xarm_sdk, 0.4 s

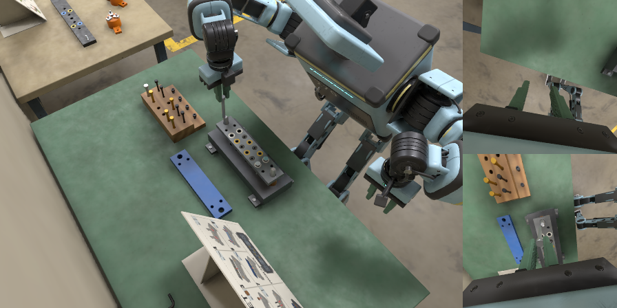R 464 -163 233, 0 -1 -100, -99 10 0, 14. L 371 333 173, 0 1 -100, 0 -100 -1, 42. Base. Camera 916 437 1028, -35 -44 -82, -76 65 -3
right.set_servo_cartesian([464.1, -162.7, 233.5, -179.9, -0.3, -95.8])
right.set_gripper_position(111)
left.set_servo_cartesian([370.8, 333.0, 172.8, -179.5, -0.2, -0.2])
left.set_gripper_position(326)
base.move(0.0, 0.0, 0.0)

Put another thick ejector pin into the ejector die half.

right.set_servo_cartesian([446.4, -116.0, 214.4, -180.1, -0.1, -95.8])
right.set_gripper_position(0)
left.set_servo_cartesian([370.9, 333.0, 172.6, -179.5, -0.2, -0.2])
